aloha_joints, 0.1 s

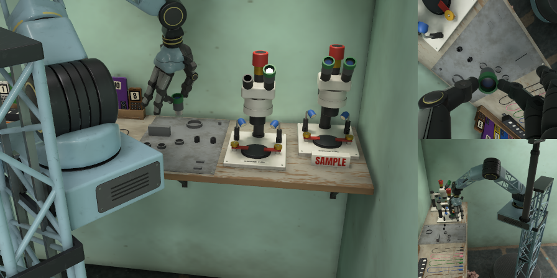R joints -82 50 -67 119 -107 -49 -20, 581 333 215, 17 14 -98, -98 13 -15, 30, tips 0 -27 175, 30 94 177, 0 27 177, -30 101 174. Torso joints 605. Base. Camera -305 -753 717, 62 66 -43, 73 -69 -1
[-1.436, 0.869, -1.176, 2.080, -1.859, -0.863, -0.357, 0.20, 0.000, -0.027, 0.175, 0.030, 0.094, 0.177, 0.000, 0.027, 0.177, -0.030, 0.101, 0.174, 0.605, 0.000, 0.000, 0.000]

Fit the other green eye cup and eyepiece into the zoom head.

[-1.394, 0.765, -1.225, 2.154, -1.824, -0.823, -0.511, 0.10, 0.000, -0.006, 0.168, 0.030, 0.094, 0.176, 0.000, -0.006, 0.164, -0.030, 0.107, 0.170, 0.605, 0.000, 0.000, 0.000]
